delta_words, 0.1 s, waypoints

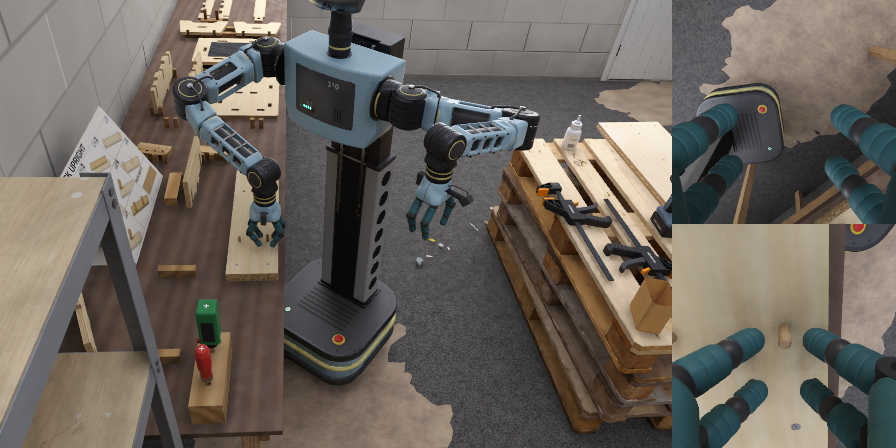R -148 1047 1165, 0 100 0, 100 0 0, 22, tips 19 -19 131, 19 19 131, -19 18 132, -19 -19 131. L 255 825 989, 0 100 0, -68 0 -73, 54, tips 19 35 131, 19 -35 131, -19 -35 131, -19 35 131. Base. Camera 1105, 3 65 76, 100 -5 0

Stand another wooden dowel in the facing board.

R left 9 up 15 near 1 tipaway 0 open 1t500500500i500501500m500500500r500501500 L right 0 tipnear 1 open 1t500500500i500500500m500499500r500500500 B499499500
